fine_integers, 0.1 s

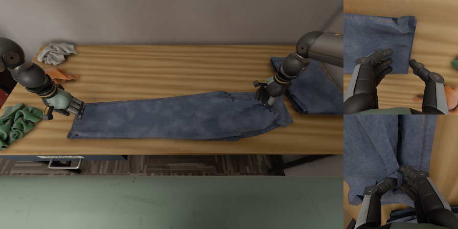R 548 -440 812, -1 1 -100, 100 -1 -1, 0, tips 0 -11 143, 23 -3 145, 0 6 148, -23 -7 142. L 452 431 854, 0 0 -100, 0 100 0, 37, tips 0 28 145, 23 -26 146, 0 -27 146, -23 -27 146. Base. Head 0 60. Camera 121 0 1429, 49 0 -87, 0 -100 0
54766,-44045,81219,-22193,-22078,24,0,0,-1145,14266,2303,-260,14454,0,577,14828,-2303,-685,14194,45236,43051,85400,39,31411,-5,3709,0,2824,14492,2303,-2633,14650,0,-2656,14630,-2303,-2665,14635,0,0,0,12,10519

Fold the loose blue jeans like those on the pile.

54864,-44081,81188,-22192,-22087,12,0,0,767,13184,2303,-993,14015,0,-1140,13971,-2303,-812,14058,45244,43056,85386,39,31415,-2,3743,0,2806,14448,2303,-2690,14657,0,-2654,14649,-2303,-2677,14629,-10,-1,0,10,10516
